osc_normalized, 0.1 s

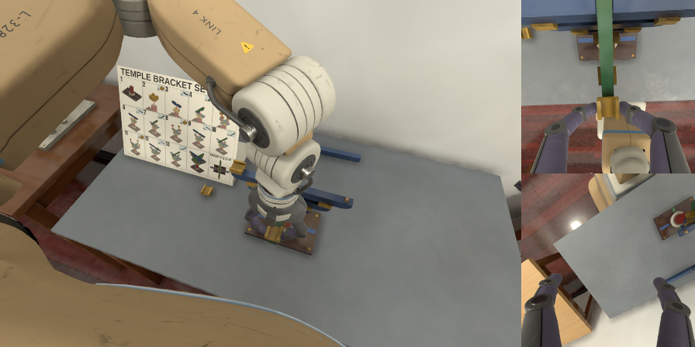R 353 -294 422, 0 0 -100, 49 87 0, 126, tips 0 -74 146, 0 74 147. L 268 77 239, -1 0 -100, 7 -100 0, 25, tips 0 21 146, 0 -20 146. Base. Head 23 54. Camera 84 27 702, 53 23 -82, 39 -92 0

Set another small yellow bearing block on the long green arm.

[0.000, 0.000, 0.000, 0.000, 0.000, 0.000, -1.00, 0.000, 0.000, 0.000, 0.000, 0.000, 0.000, 0.000, 0.000, 0.000, 0.000, 0.000, 0.000, 0.82, 0.000, 0.044, 0.012, 0.000, -0.044, 0.013, 0.000, 0.000, 0.000, 0.000, 0.000]
